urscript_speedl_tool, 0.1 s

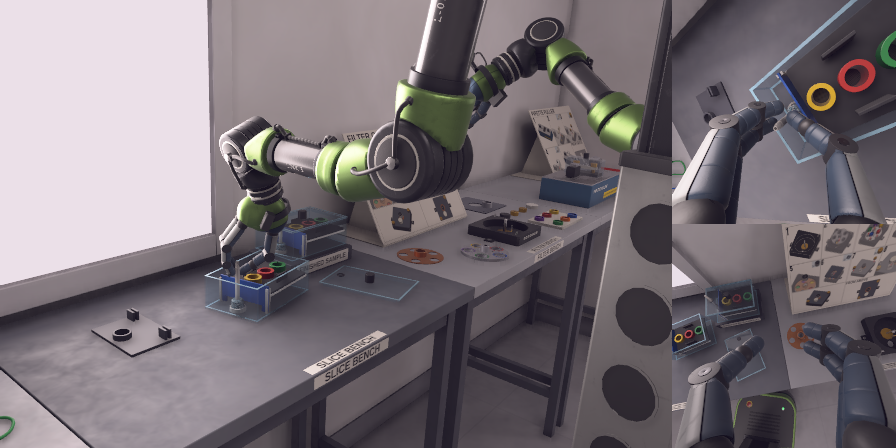R 245 147 1265, -46 74 50, 74 0 68, 43, tips 0 -31 146, 12 29 147, -12 29 147. L -160 391 1027, -39 92 8, 88 34 34, 5, tips 0 11 146, 12 -9 145, -12 -13 148. Camera 478, 1 28 96, 100 -4 0

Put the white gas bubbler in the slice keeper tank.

speedl(in_tool([0.000, 0.000, 0.000, 0.00, 0.00, 0.00]), a=5) # right
rq_move(168) # right
set_thumb([0.000, 0.000, 0.000]) # right
set_index([0.000, 0.000, 0.000]) # right
set_middle([0.000, 0.000, 0.000]) # right
speedl(in_tool([0.033, -0.039, -0.142, 0.00, 0.00, 0.00]), a=5) # left
rq_move(225) # left
set_thumb([0.000, -0.014, -0.001]) # left
set_index([0.000, 0.000, 0.000]) # left
set_middle([0.000, 0.010, -0.001]) # left
